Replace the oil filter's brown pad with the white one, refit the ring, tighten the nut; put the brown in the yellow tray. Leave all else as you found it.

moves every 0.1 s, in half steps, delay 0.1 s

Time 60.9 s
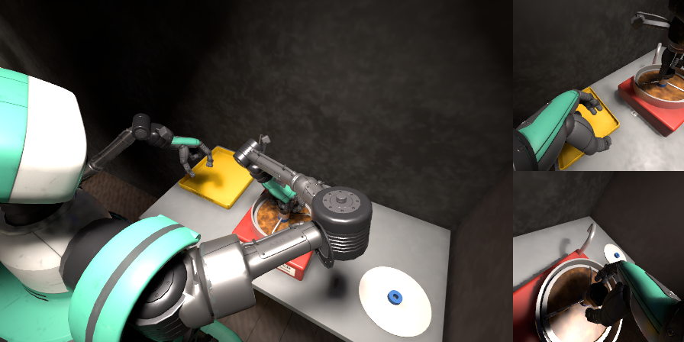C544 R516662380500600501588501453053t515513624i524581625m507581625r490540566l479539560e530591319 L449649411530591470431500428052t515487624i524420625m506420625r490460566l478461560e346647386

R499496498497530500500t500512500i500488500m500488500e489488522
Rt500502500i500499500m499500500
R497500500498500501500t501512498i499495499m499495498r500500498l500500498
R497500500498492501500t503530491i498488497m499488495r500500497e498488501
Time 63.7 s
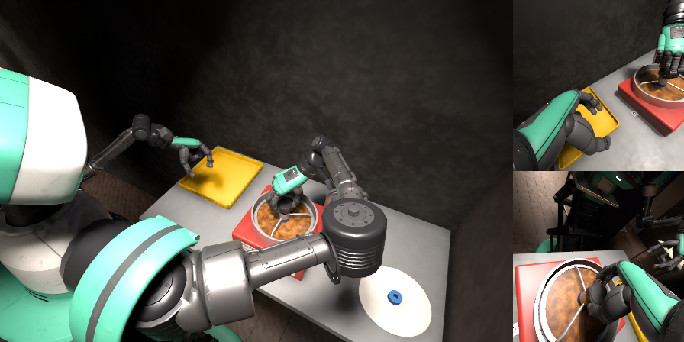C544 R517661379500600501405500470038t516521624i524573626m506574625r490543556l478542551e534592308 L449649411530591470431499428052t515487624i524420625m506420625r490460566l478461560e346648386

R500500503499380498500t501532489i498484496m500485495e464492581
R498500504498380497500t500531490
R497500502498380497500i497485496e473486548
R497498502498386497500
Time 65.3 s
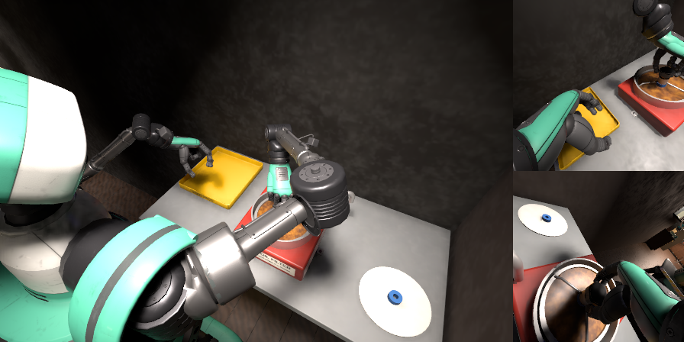C544 R516661380499600500502500400044t516518624i524576626m506577625r490543556l478542551e524589328 L449649411530591470431499428052t515487624i524420625m506420625r490460566l478461560e346647386

R502498499500568500500t499491500i499507500m500507500r500498504l500498504e506506488
R500500497500596500500t499494500i500505500m500504500r500499503l500499503
R502500496500608500500t500498500i500502500m500501500r500498506l500499504
R502500496500610500500t500501500r500500504e529510443
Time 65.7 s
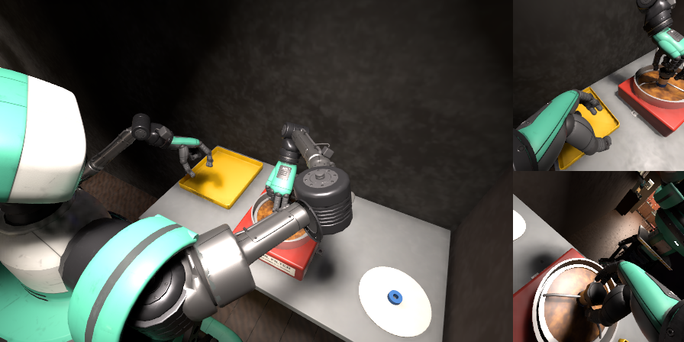C544 R516661379500600500441500419056t515511624i523582626m506582625r490541560l478541554e527592323 L449649411530591470431499428052t515487624i524420625m506420625r490460566l478461560e346647386

R499500496502610499500r500500504l501498504
R499500496502610499500r500500502l501498503e532498414
R499500496501612502500r500500502l501499503
R499498498501612502500r500500502e523496401
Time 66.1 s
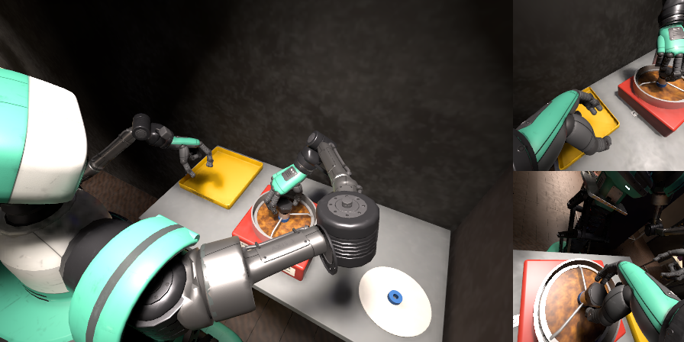C544 R516662379501600499401500489055t515512624i523582626m506582625r490541564l478539558e534592306 L449649411530591470431499428052t515487624i524420625m506420625r490460566l478461560e346647386

R499498498503612500500r500500502
R497498500503610500500
R496498498503604500500r500499501e501492411
R497498500502596499500
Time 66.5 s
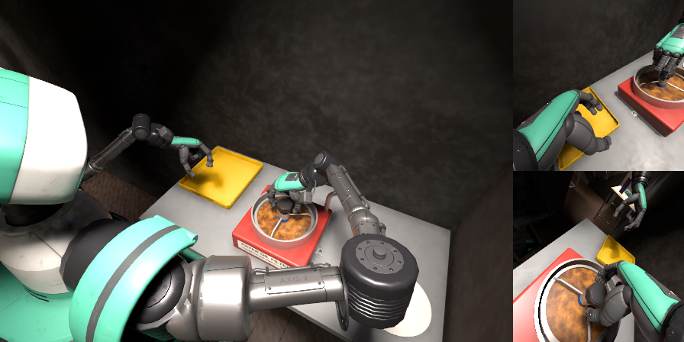C544 R516662379500600499423501564055t515512624i523582626m506582625r490541566l479539559e537591286 L449649411530591470431499428052t515487624i524420625m506420625r490460566l478461560e346647386

R497500500502588499500
R497500500502580499500
R498498501503574500500
R497498502503572500500
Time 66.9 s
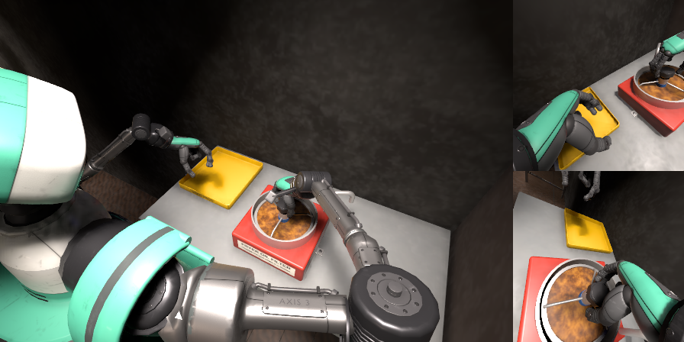C544 R516661379500600499475501597055t515512624i523582626m506582625r490540566l479539559e536590276 L449649411530591470431499428052t515487624i524420625m506420625r490460566l478461560e346647386

R497500502500572500500
R500498503502574499500
R500498503502580499500
R500498503500590500500e507488551
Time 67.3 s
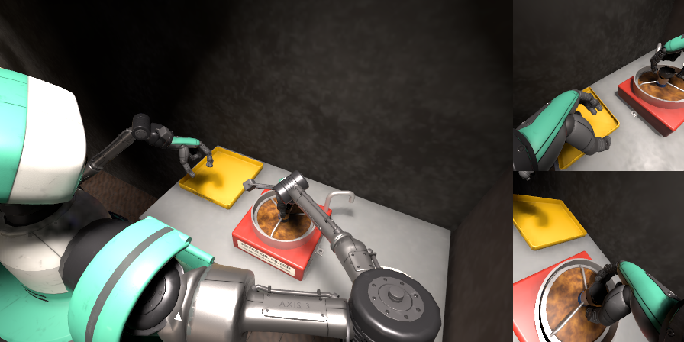C544 R516662379499600500530501595055t515512624i523582626m506582625r490540566l479539559e537591278 L449649411530591470431499428052t515487624i524420625m506420625r490460566l478461560e346647386

R501498504500598500500
R501498504499606498500
R500500503499610498500e495490611
R500500503499610498500
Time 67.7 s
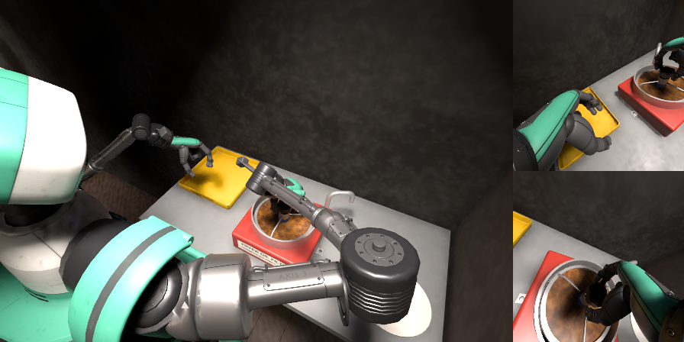C544 R516661380499600501588501547055t515512624i523582626m506582625r490540566l479539559e536588297 L449649411530591470431499428052t515487624i524420625m506420625r490460566l478461560e346647386

R501500502497610500500e478502608
R499500498497612500500
R499500498497600500500t500504500i500497500m500496500
R499500498496564501500t500509500i500491500m500490500e483512546
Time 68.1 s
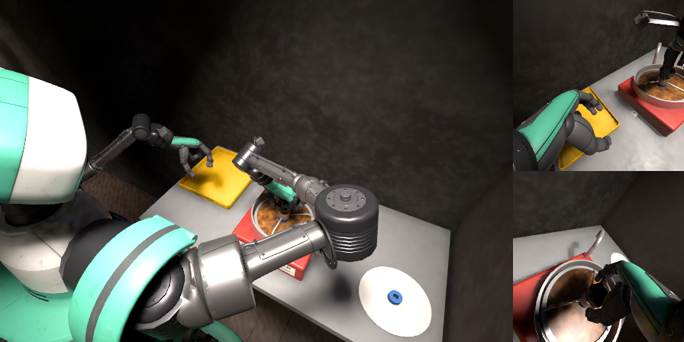C544 R516661380500600501597500477055t515512624i523582626m506582625r490540566l479539559e532589312 L449649411530591470431499428052t515487624i524420625m506420625r490460566l478461560e346647386

R499500498497530502500t500512500i500488500m500488500
R499500498498512501500t500501500i500498500m500499500
R497500500500502500500t501511498i500497499m500495498r500500498l500500499
R497500500500492500500t502528492i499489497m500487495r500500497l500500497
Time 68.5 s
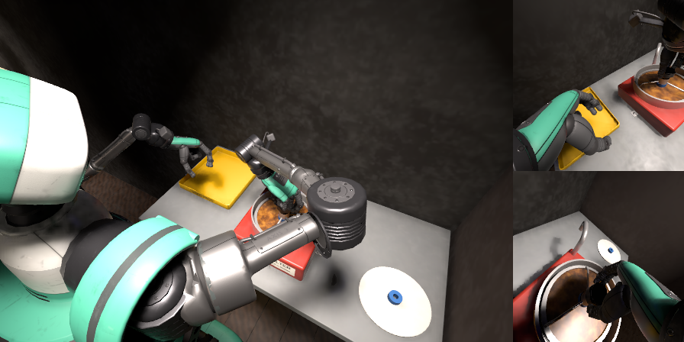C544 R516661380500600500590500457042t515519625i523575626m506576626r490540566l479539559e530591319 L449649411530591470431499428052t515487624i524420625m506420625r490460566l478461560e346648387

R497500500500474500500t504541484i498480495m499479492l501500497
R499498498500436500500i498480495m499479492r500500497e514486461
R499498498500402500500t503540484i498477494m499475491r500500497l501501498
R499498498500388500500t502533488i498481495m500479493l501501498e525484410
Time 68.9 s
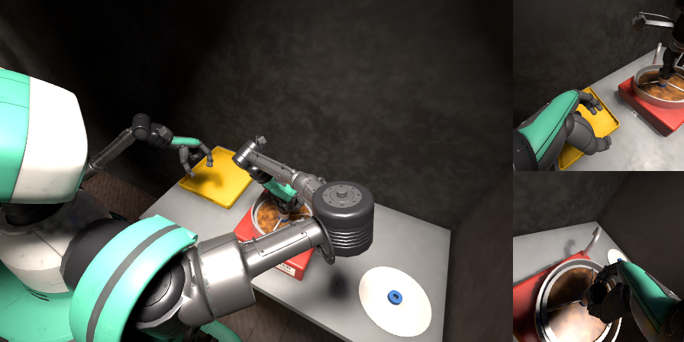C544 R516662380500600500600500499037t516522624i523574625m505575625r490540562l479539556e533589310 L449649411530591470431499428052t515487624i524420625m506420625r490460566l478461560e346648387

R499498496500386500500t502534488r500500497l500500498
R499498496500386500500t502536486i498481495m500479493l500500498
R499498496500386500500r500501497l500500498e505510389
R500498497502394499500t501535487i499482495m500480493r500501497l500501498
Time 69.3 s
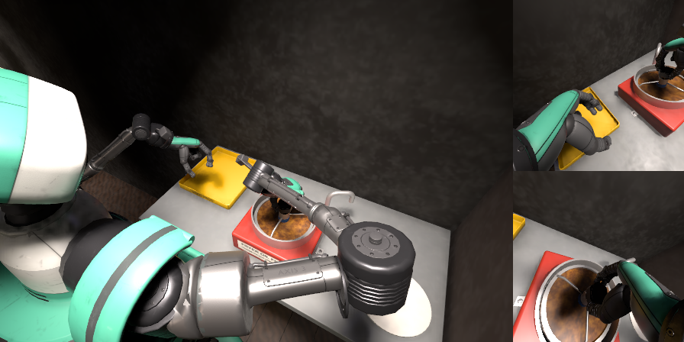C544 R515661380499600499566501575037t517522624i523573625m505575625r490540559l479540553e537589288 L449649411530591470431499428052t515487624i524420625m506420625r490460566l478461560e346647386

R500500497502402499500t500533489i499483496m501481494l500501498
R500500497500412500500
R500500497501420502500t500532489i498484496m500482494r500501499l500501499e497498471
R500500497501426502500t501531490i498485496
